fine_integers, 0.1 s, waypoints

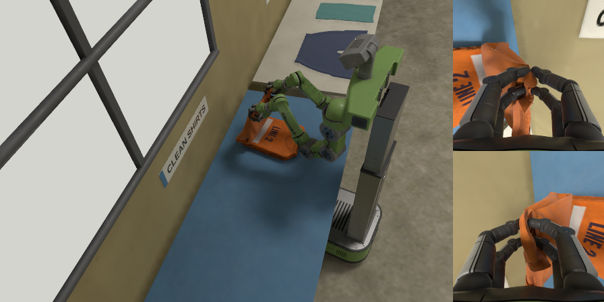R 610 -114 1116, 75 1 -66, -66 -1 -75, 1, tips 18 -11 145, 18 5 142, -18 7 143, -18 -9 144. L 609 102 1118, 74 1 -67, 67 0 74, 0, tips 18 11 144, 18 -5 142, -18 -8 143, -18 8 144. Base. Camera -279 1451 2710, 42 -50 -76, -85 -51 -13
61033,-11384,111644,-17254,17121,-7713,53,1783,-1127,14456,1842,527,14151,-1842,716,14280,-1842,-902,14377,60887,10223,111753,17191,17311,7734,0,1832,1067,14412,1842,-488,14201,-1842,-794,14300,-1842,817,14381,0,0,0

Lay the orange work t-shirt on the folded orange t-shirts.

60595,-11372,111282,-17332,17194,-7648,0,1801,1717,12611,1842,-2858,11688,-1842,-3005,11587,-1842,2992,11553,60392,10187,111391,17208,17324,7719,0,1828,-1719,12625,1842,2996,11621,-1842,2946,11596,-1842,-3068,11521,-24,34,1
